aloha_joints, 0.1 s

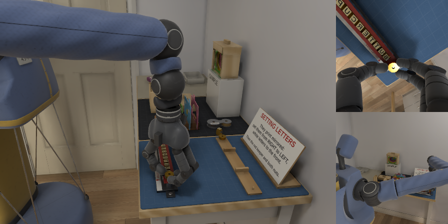R joints 114 56 -118 100 -80 11 163, 756 -459 39, 0 0 -100, 86 -51 0, 17, tips 0 -20 158, 15 19 160, -15 19 160. Torso joints 535. Base. Camera 792 -1012 481, -6 91 -41, 100 7 0
[1.991, 0.974, -2.059, 1.740, -1.395, 0.199, 2.837, 0.11, 0.000, -0.020, 0.158, 0.015, 0.019, 0.160, -0.015, 0.019, 0.160, 0.535, 0.000, 0.000, 0.000]

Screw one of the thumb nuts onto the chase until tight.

[2.038, 0.960, -2.129, 1.745, -1.358, 0.224, 2.741, 0.13, 0.000, -0.022, 0.158, 0.015, 0.022, 0.160, -0.015, 0.022, 0.160, 0.535, 0.000, 0.000, 0.000]
